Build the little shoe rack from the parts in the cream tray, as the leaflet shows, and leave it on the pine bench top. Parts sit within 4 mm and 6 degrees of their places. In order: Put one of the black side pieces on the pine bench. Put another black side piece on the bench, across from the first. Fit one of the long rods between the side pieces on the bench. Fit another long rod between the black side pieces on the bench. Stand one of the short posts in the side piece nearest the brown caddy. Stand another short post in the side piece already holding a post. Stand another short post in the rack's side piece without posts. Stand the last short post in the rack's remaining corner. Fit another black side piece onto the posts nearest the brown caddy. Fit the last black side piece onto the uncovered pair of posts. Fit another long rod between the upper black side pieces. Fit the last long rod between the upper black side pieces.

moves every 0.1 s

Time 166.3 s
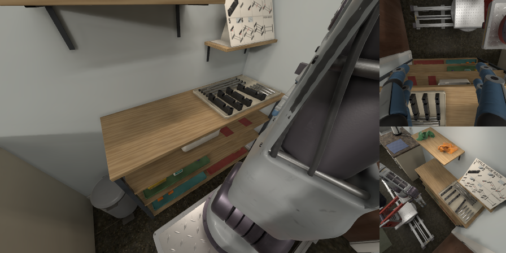C544 R592565338500600500415500447126t518426647i518574647m482574647r482426647e537467271 E469544

hold
E498490
E492465
E484433
E478408
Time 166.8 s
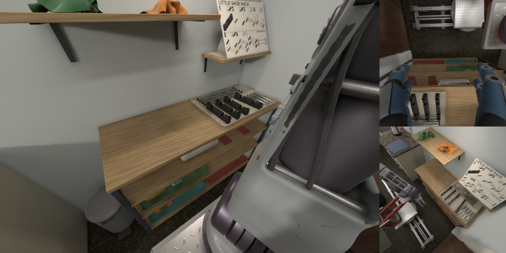C540 R591566339500600500416500446126t518426647i518574647m482574647r482426647e537468271 E467539

E476402
E480420
hold
hold
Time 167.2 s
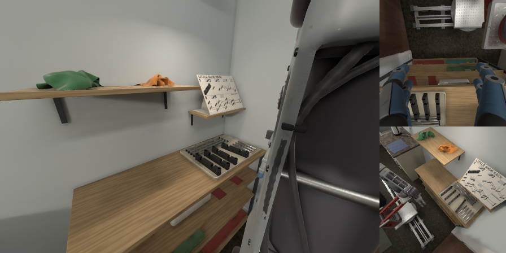C520 R576576345500600500421500439126t518426647i518574647m482574647r482426647e529479272 E462519

hold
hold
hold
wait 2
B500498500
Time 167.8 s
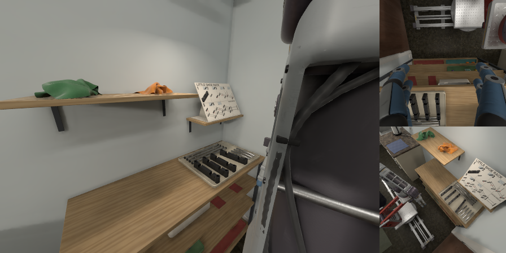C517 R575578346500600500422500438126t518426647i518574647m482574647r482426647e528480273 E462517

B500491500
B500479500
B500466500
B500454500
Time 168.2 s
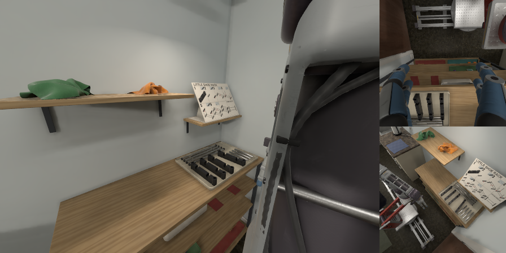C517 R582576349500600500422500438126t518426647i518574647m482574647r482426647e533479274 E462517

B500445500
B500437500
B500432499
B500429499
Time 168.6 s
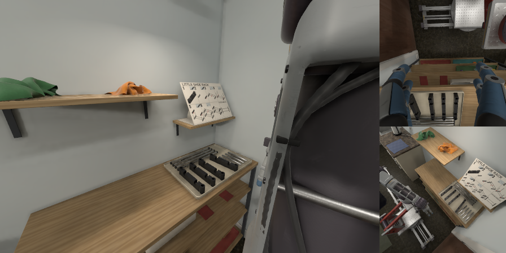C517 R579575348500600500422500438126t518426647i518574647m482574647r482426647e529477273 E462517

B500429500
B500430500
B500434500
B500440499
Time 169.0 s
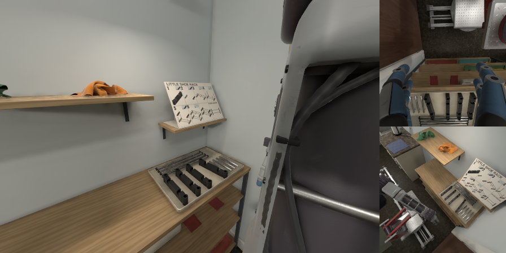C517 R579577348500600500421500439126t518426647i518574647m482574647r482426647e529479273 E462517

B500448500
B500457500
B500469500
B500481500
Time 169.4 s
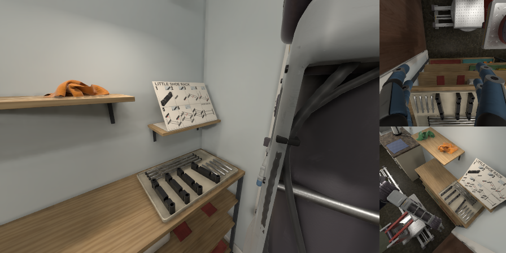C517 R581574346500600500422500438126t518426647i518574647m482574647r482426647e533477272 E462517

hold
hold
hold
hold
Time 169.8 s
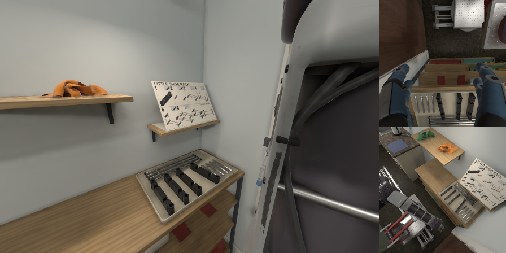C517 R575574348500600500421500439126t518426647i518574647m482574647r482426647e527476275 E462517

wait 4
Re498505499
R500499500e496508498
Re495510498
Re496510498
